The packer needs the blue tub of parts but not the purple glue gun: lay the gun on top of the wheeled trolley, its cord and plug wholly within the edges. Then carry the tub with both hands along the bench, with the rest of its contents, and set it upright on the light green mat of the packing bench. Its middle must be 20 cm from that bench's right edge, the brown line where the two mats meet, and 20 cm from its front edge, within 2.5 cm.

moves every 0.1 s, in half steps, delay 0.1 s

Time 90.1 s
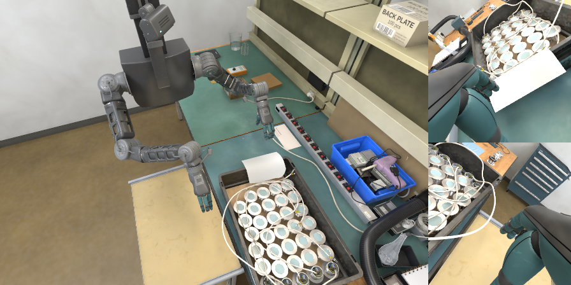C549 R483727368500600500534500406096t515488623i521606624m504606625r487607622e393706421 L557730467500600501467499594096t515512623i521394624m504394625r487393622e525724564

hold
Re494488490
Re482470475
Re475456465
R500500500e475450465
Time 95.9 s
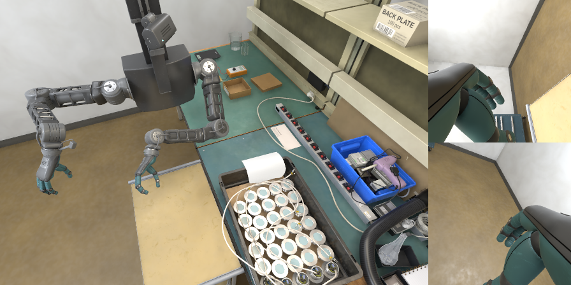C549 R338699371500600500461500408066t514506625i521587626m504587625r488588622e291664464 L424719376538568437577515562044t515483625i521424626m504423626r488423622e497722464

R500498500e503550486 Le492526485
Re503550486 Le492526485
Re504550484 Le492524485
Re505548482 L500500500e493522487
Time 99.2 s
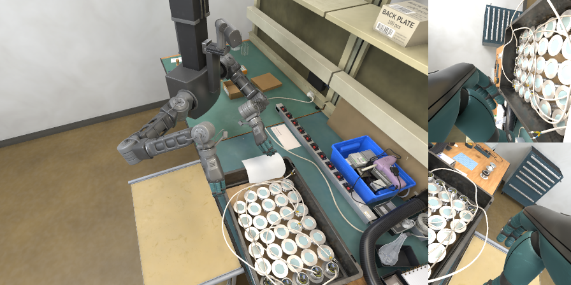C549 R513699370500600500535501406066t514506625i521587626m504587625r488588622e421687402 L572719433571568480513515598044t515483625i521424626m504423626r488423622e567733540

B533535589
B534532587
B535528584
B534525580
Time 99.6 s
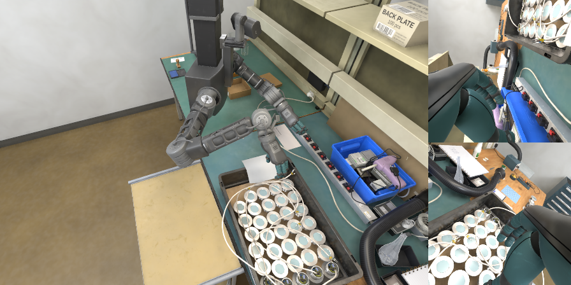C549 R563699388500600500554501416066t514506625i521587626m504587625r488588622e461687399 L608719462573568496492515599044t515483625i521424626m504423626r488423622e578733562

B533521576
B531517571
B529514566
B526512560
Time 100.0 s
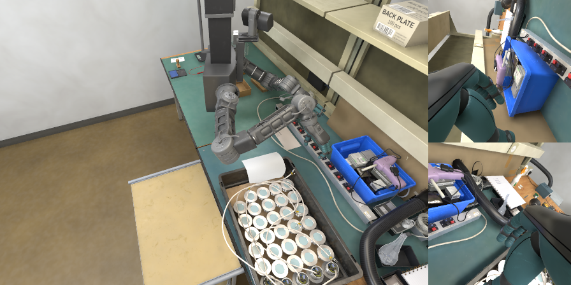C549 R608699411500600500570501429066t514506625i521587626m504587625r488588622e507687401 L636719493573568511472515595044t515483625i521424626m504423626r488423622e586733585

B524509553
B520507546
B514504538
B506501531
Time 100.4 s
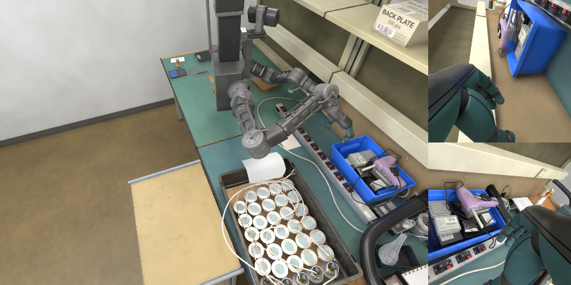C549 R636699431500600500580500440066t514506625i521587626m504587625r488588622e539687407 L652719516570568522458515590044t515483625i521424626m504423626r488423622e589733601

B501500523
B499500515
hold
hold
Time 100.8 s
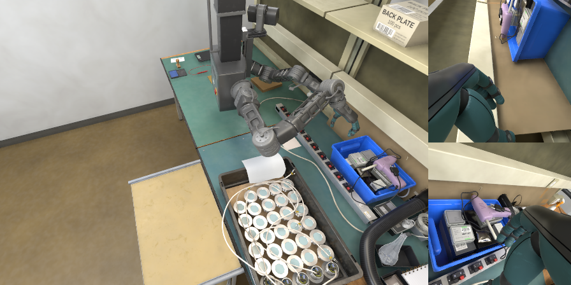C549 R643699438500600500583500445066t514506625i521587626m504587625r488588622e550687409 L654720524569568526453515587044t515483625i521424626m504423626r488423622e586733607

hold
hold
hold
hold
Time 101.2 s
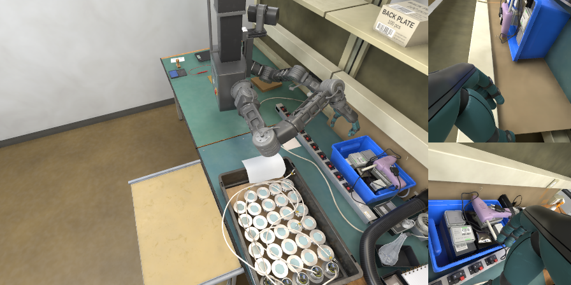C549 R643699438500600500583500445066t514506625i521587626m504587625r488588622e550687409 L654719524569568526453515587044t515483625i521424626m504423626r488423622e586733607

hold
hold
R520510488497492501500
R541518474493482501500
R561528460489474499500
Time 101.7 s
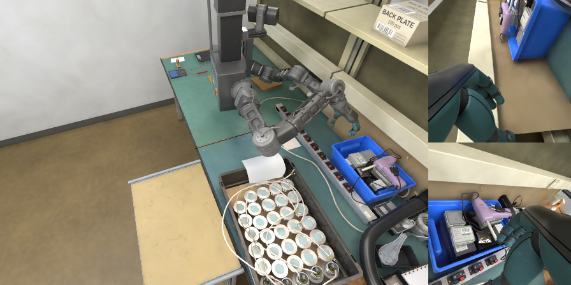C549 R644699437500600500584500446066t514506625i521587626m504587625r488588622e551687409 L654719524569568526453515587044t515483625i521424626m504423626r488423622e586733607

R572532452488470498500
R578538446488466498500
R580540445487464500500
R580538445485464499500
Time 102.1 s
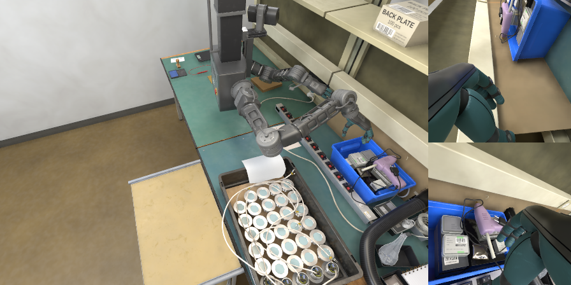C549 R658706428500600492593497464066t514506625i521587626m504587625r488588622e554689410 L654719524569568526453515587044t515483625i521424626m504423626r488423622e586733607

R582538446485464499500
R580538445486466497500
R580538445486466497500
R580538445485464499500
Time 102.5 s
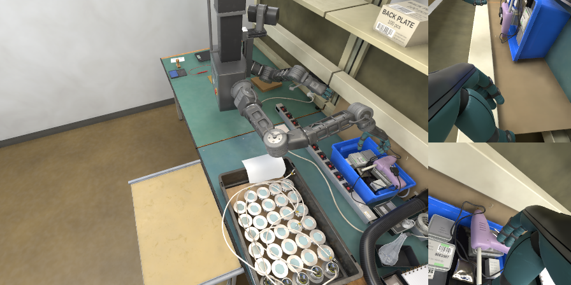C549 R676714415504598482599494492066t514506625i521587626m504587625r488588622e565694413 L654719524569568526453515587044t515483625i521424626m504423626r488423622e586733607

R582538446485464499500
R580538445488466498500
R577534447488468498500
R567530453488470498500
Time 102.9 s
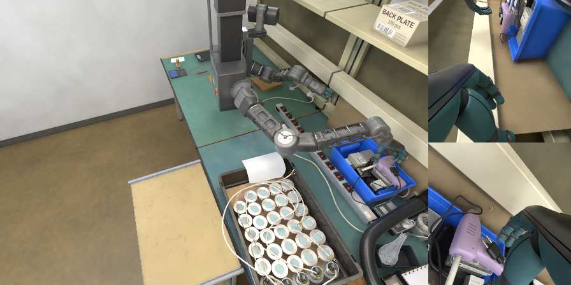C549 R690721405509596475599494514066t514506625i521587626m504587625r488588622e576698419 L654719524569568526453515587044t515483625i521424626m504423626r488423622e586733607

R554524465489476499500
R532514478494486499500
hold
hold
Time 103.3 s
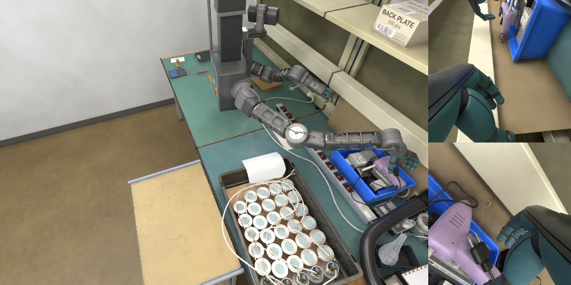C549 R701726398514595471595495530066t514506625i521587626m504587625r488588622e589699428 L654719524569568526453515587044t515483625i521424626m504423626r488423622e586733607

hold
hold
R503520495
R504540488
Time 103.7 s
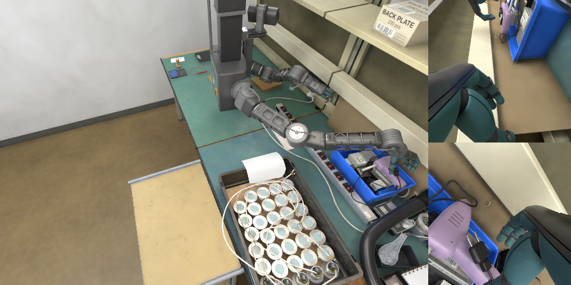C549 R701726397514595471595495531066t514506625i521587626m504587625r488588622e589699428 L654719524569568526453515587044t515483625i521424626m504423626r488423622e586733607

R506554485
R506554485
R506548488498498499500
R504538488
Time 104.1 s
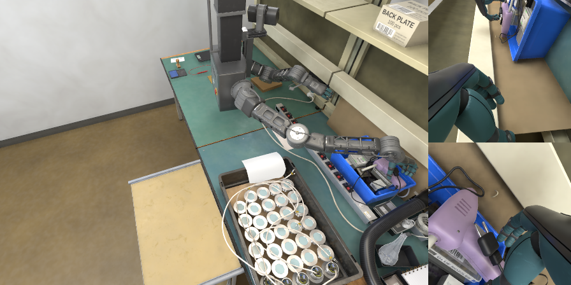C549 R702735395514595471595495531066t514506625i521587626m504587625r488588622e591701429 L654719524569568526453515587044t515483625i521424626m504423626r488423622e586733607

R502522492
hold
hold
hold
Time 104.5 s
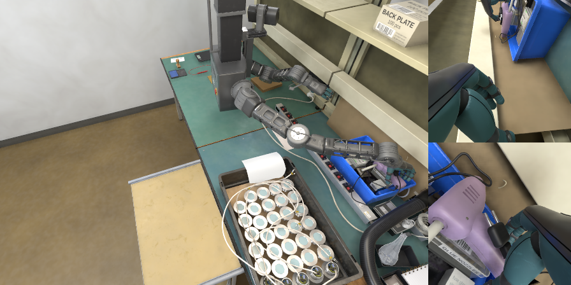C549 R703741393515594470595495531066t514506625i521587626m504587625r488588622e591703431 L654719524569568526453515587044t515483625i521424626m504423626r488423622e586733607

Rt501503500i500496500m500495500r500495500
hold
Rt500503500i500496500m500495500r500495500
Rt500503500i500496500m500495500r500495500
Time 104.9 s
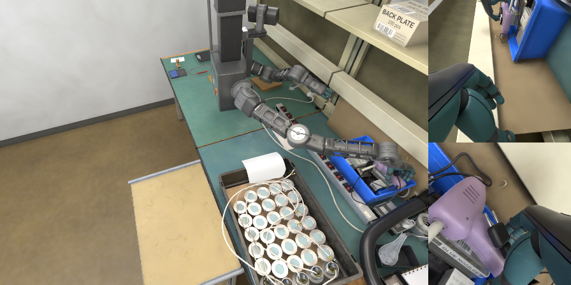C549 R703741393515594470595495531059t515509625i521583626m504583625r488583622e591703431 L654719524569568526453515587044t515483625i521424626m504423626r488423622e586733607

Rt500503500i500495500m500495500r500495500
Rt500503500i500495500m500495500r500495500
Rt500504500i500495500m500495500r500495500
Rt500504500i500495500m500495500r500495500
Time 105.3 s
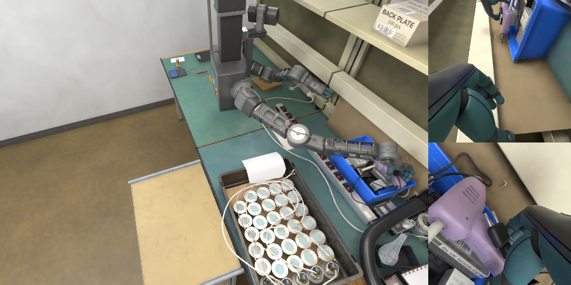C549 R703741393515594470595495531051t515512625i521578626m504577625r488578622e591703431 L654719524569568526453515587044t515483625i521424626m504423626r488423622e586733607

Rt500504500i500495500m500495500r500495500
Rt500505500i500499500m500495500r500495500
Rt500505500i500501500m500495500r500495500
Rt500505500m500495500r500495500
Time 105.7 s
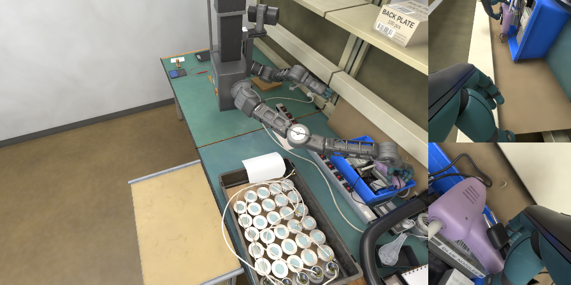C549 R703741393515594470595495531041t515517625i521575626m504571625r488571622e591703431 L654719524569568526453515587044t515483625i521424626m504423626r488423622e586733607

Rt500510498i500493499m500497499
Rt502531491i499481496m500491497
Rt505549479i499471491m500485494r500492498
Rt506553474i499469488m501483493r501491497
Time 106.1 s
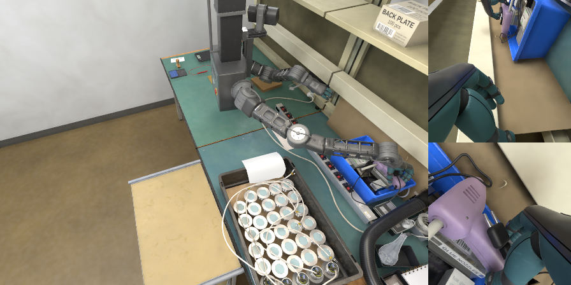C549 R703741393515594470595495531036t515520624i521573625m504570625r488568622e591703431 L654719524569568526453515587044t515483625i521424626m504423626r488423622e586733607

Rt506553473i500467487m501480492r501490497
hold
Rr500492498
Rt506555471i490472489m500482493
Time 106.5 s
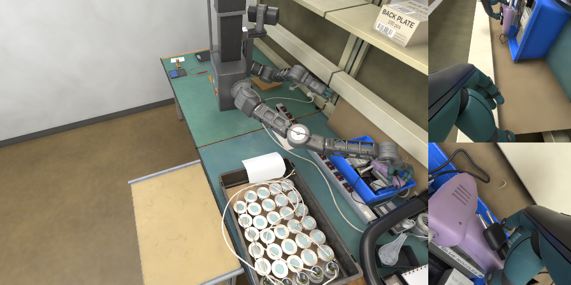C549 R703740393515594470595495531034t516519625i532568624m505569625r488568622e591703430 L654719524569568526453515587044t515483625i521424626m504423626r488423622e586733607

hold
hold
R493482501
R483464502i494470488r502491497e476488476
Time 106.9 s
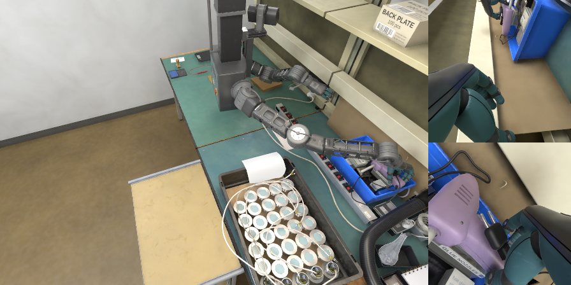C549 R703740393515594470595495531035t515519624i526569625m504569625r487568622e591703430 L654719524569568526453515587044t515483625i521424626m504423626r488423622e586733607

R473442504e466482466
R466430505e459480465
R460418511t507556471i487471487r500491498e457480466
R454412515e454478467
